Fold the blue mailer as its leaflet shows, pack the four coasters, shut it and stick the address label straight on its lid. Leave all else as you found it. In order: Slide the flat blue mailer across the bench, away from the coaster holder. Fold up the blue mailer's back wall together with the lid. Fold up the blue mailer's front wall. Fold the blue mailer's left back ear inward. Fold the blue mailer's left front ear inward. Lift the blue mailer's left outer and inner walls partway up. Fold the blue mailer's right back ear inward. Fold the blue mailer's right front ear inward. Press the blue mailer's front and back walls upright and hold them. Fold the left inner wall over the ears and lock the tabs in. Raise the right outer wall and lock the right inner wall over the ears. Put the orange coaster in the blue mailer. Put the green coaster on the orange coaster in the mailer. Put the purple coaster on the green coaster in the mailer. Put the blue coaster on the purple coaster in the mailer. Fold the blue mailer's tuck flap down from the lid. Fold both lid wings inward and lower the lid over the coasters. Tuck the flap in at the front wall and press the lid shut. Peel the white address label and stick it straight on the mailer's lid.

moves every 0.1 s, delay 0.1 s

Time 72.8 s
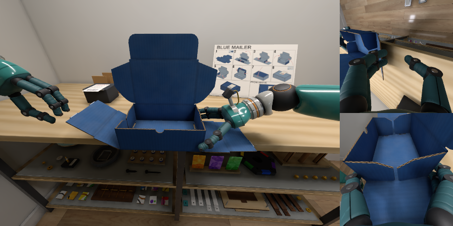C530 R525556324412547506508502600126t500416640i512579642m488579643e610511256 L421545317556583497417556504032t500524644i512475646m488475646e374496246 E500530

L516521500499499488500t500503501i500499500m500499501
L522513500500500484500
Ri500492504m500477507 L527501500500500483500t500504501
L530491500499500483500m500499500
L530482502499500484500
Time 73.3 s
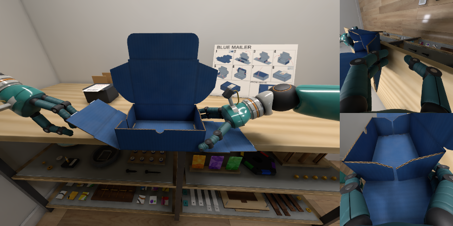C530 R525556324412547506508502600126t500416640i512579642m488579643e610511256 L432549317575567497434575503035t500526645i512475646m488475647e379507246 E500530

Ri500490504 L529479504499500484500
L530481504499500486500
L532484504500500488500e511508506
L534487502500500492500e509506506
Ri500489504 L535490501e508505506
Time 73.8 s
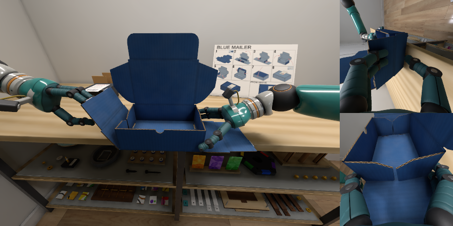C530 R525556324412547506508502600126t500416640i512579642m488579644e609511256 L449540319589546496454589502035t500527646i512474646m488474647e385512248 E500530

R500503499 L531497499e507506505
L526500499500500501500e506504505
L519503499500500507500
Ri500488505m500478507 L515503499501500514500
L512502500501500519500m500498501
